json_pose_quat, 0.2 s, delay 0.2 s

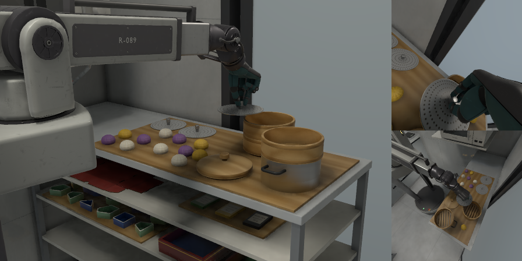R 711 152 182, 0 1 -100, 97 26 1, 8, tips 15 35 122, 23 59 122, 6 56 122, -8 29 65, -17 31 57. Base. Camera -195 -826 523, 57 76 -31, 79 -61 -2
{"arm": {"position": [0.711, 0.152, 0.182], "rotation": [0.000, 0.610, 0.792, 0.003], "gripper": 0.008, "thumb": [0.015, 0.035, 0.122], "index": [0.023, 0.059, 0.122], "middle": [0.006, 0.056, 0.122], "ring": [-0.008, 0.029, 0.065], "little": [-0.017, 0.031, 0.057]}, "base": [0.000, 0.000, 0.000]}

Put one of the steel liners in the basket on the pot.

{"arm": {"position": [0.704, 0.048, 0.191], "rotation": [-0.001, 0.615, 0.789, 0.001], "gripper": 0.000, "thumb": [0.016, 0.046, 0.118], "index": [0.022, 0.053, 0.121], "middle": [0.006, 0.052, 0.121], "ring": [-0.008, 0.029, 0.064], "little": [-0.016, 0.031, 0.057]}}
